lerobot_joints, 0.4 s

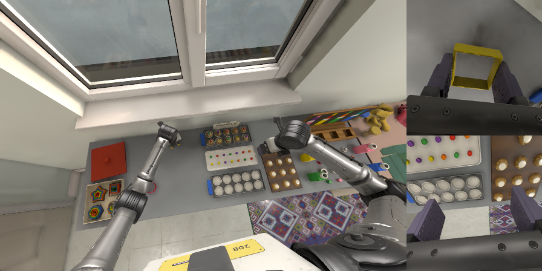R joints 1 60 -19 133 57 -98 46, 320 -341 236, 0 0 -100, 0 -100 0, 94. L joints 24 8 -37 76 16 -87 49, 512 107 48, 10 3 -99, 27 -96 0, 56. Torso joints 495. Head -12 69. Camera 215 -12 839, 36 -7 -93, -20 -98 0
{"right_j1.pos": 1.5, "right_j2.pos": 60.1, "right_j3.pos": -19.3, "right_j4.pos": 132.7, "right_j5.pos": 56.6, "right_j6.pos": -98.3, "right_j7.pos": 45.7, "right_grip.pos": 100, "left_j1.pos": 24.0, "left_j2.pos": 8.5, "left_j3.pos": -37.1, "left_j4.pos": 76.2, "left_j5.pos": 16.2, "left_j6.pos": -87.3, "left_j7.pos": 48.7, "left_grip.pos": 59, "t1.pos": 495.4, "pan.pos": -11.6, "tilt.pos": 68.8}

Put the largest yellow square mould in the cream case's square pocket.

{"right_j1.pos": 1.5, "right_j2.pos": 60.1, "right_j3.pos": -19.3, "right_j4.pos": 132.7, "right_j5.pos": 56.6, "right_j6.pos": -98.4, "right_j7.pos": 45.7, "right_grip.pos": 100, "left_j1.pos": 16.6, "left_j2.pos": 19.4, "left_j3.pos": -33.3, "left_j4.pos": 91.8, "left_j5.pos": 21.0, "left_j6.pos": -90.9, "left_j7.pos": 44.4, "left_grip.pos": 57, "t1.pos": 495.4, "pan.pos": -11.7, "tilt.pos": 68.7}
